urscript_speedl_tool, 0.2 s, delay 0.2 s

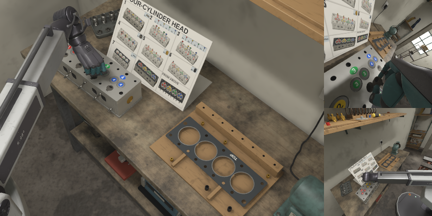R -253 1142 972, -10 99 -12, 79 0 -62, 5, tips 18 30 104, 18 66 105, 7 33 76, -8 30 69, -17 31 61. Base. Camera 1274, 0 81 58, 100 0 0

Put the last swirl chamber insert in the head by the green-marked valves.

speedl(in_tool([-0.018, 0.234, 0.000, -0.02, 0.18, 0.11]), a=5)
rq_move(253)
set_thumb([0.000, 0.000, 0.000])
set_index([0.000, 0.000, 0.000])
set_middle([0.000, 0.000, 0.000])
set_ring([0.000, 0.000, 0.000])
set_little([0.000, 0.000, 0.000])
set_base([0.000, 0.000, 0.00])
